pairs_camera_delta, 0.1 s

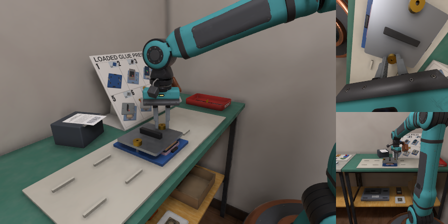R -20 41 629, 1 93 36, -100 1 0, 23. Camera 321, -1 -93 -36

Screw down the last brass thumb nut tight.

position x=+0 y=+0 z=+0 rotation rx=+0.0 ry=+32.6 rz=+12.6 grip=-10
